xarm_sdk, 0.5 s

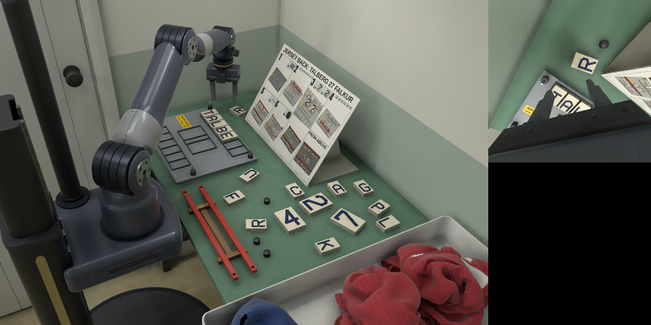R 528 439 80, -1 0 -100, 79 -61 0, 65. Base. Camera -82 -910 925, 36 70 -61, 89 -46 0
arm.set_servo_cartesian([528.2, 439.2, 79.6, -179.7, 0.2, 52.5])
arm.set_gripper_position(502)
base.move(0.0, 0.0, 0.0)

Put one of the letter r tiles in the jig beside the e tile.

arm.set_servo_cartesian([578.4, 435.4, 75.9, -179.6, 0.1, 20.0])
